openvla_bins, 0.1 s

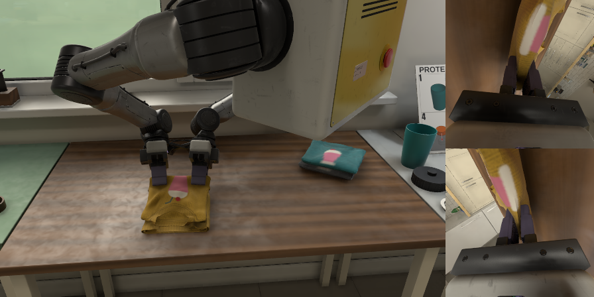R -65 89 985, -8 94 -33, 8 34 94, 8. L -171 91 982, 12 94 -32, 10 -34 -94, 13. Base. Camera 584, -1 -89 -46

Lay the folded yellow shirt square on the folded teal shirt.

128 123 124 129 128 129 16 128 123 124 129 128 129 17 128 128 128
